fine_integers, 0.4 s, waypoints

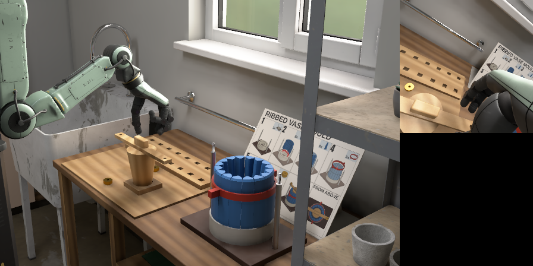R 450 -107 245, -11 5 -99, 86 -49 -12, 48, tips 19 23 149, 31 89 150, 8 90 150, -13 48 80. Camera -701 -1155 814, 75 56 -35, 59 -80 0
44974,-10718,24474,-26266,-15307,1027,4798,1949,2260,14857,3124,8944,14992,796,8992,15018,-1338,4818,7962

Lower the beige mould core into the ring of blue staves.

47647,-4912,23837,-24231,-18181,1212,4765,1961,2249,14855,3122,8950,14990,794,9011,15023,-1342,4840,7894
